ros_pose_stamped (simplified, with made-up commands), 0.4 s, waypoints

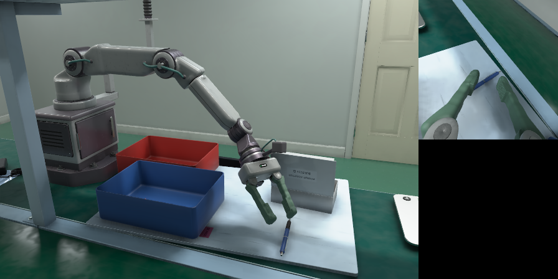R 660 -155 65, 58 -54 -61, -68 -74 1, 36. Camera 768 -794 456, -36 87 -33, 93 37 -3
pose: {position: {x: 0.6602, y: -0.1545, z: 0.0654}, orientation: {x: 0.838, y: -0.324, z: 0.407, w: 0.165}}
gripper: {position: 0.0360}

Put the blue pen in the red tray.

pose: {position: {x: 0.6672, y: -0.1569, z: 0.0504}, orientation: {x: 0.835, y: -0.322, z: 0.415, w: 0.165}}
